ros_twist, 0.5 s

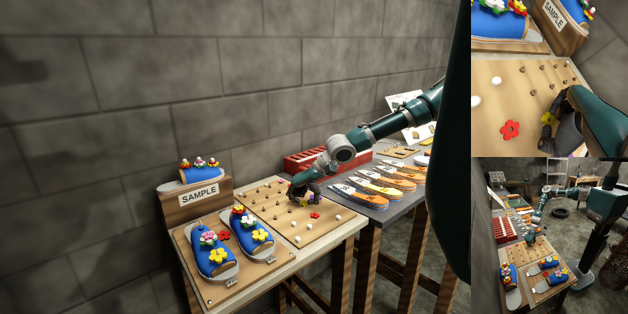R 539 -156 13, 0 0 -100, 78 63 0, 12, tips 18 26 106, 18 62 107, 6 44 72, -10 40 64, -21 39 58. Base. Camera 39 289 419, 87 -38 -32, -42 -90 -10

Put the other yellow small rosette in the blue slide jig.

twist: {linear: {x: -0.001, y: 0.002, z: 0.021}, angular: {x: 0.00, y: 0.00, z: 0.00}}
gripper: {position: 0.000}
thumb: {thumb_x: 0.000, thumb_y: 0.002, thumb_z: 0.000}
index: {index_x: -0.001, index_y: -0.002, index_z: 0.002}
middle: {middle_x: 0.000, middle_y: 0.000, middle_z: -0.009}
ring: {ring_x: 0.000, ring_y: -0.001, ring_z: -0.008}
little: {little_x: 0.001, little_y: 0.000, little_z: -0.006}
cmd_vel: {linear: {x: 0.000, y: 0.000}, angular: {z: 0.000}}
